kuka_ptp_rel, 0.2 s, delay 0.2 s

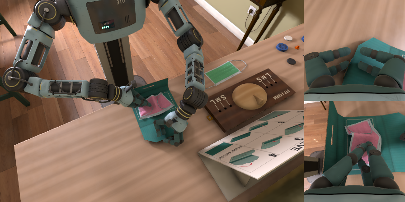R joints 49 48 -64 115 84 -54 61, 424 -18 34, 9 71 -70, 99 -12 0, 0, tips 19 23 127, 19 34 141, -19 10 140, -19 -11 140. L joints 59 13 -53 58 80 -62 45, 623 -18 20, 20 -67 -71, -95 -31 2, 16, tips 18 18 107, 19 -15 106, -19 -18 108, -19 16 105. Torso joints 608. Base. Camera 823 -161 716, -47 23 -85, 43 90 0

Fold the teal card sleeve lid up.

R: PTP_REL {A1 -0.01, A2 0.03, A3 0.00, A4 0.05, A5 -0.03, A6 0.01, A7 0.03}
L: PTP_REL {A1 -2.77, A2 2.54, A3 -0.21, A4 5.57, A5 -3.13, A6 4.53, A7 -0.07}
L: GRIP(4.1)
L: SET_thumb({thumb_x 0.0, thumb_y -1.9, thumb_z 2.2})
L: SET_index({index_x 0.0, index_y 0.5, index_z 3.8})
L: SET_middle({middle_x 0.0, middle_y 0.0, middle_z 4.8})
L: SET_ring({ring_x 0.0, ring_y 0.4, ring_z 3.9})
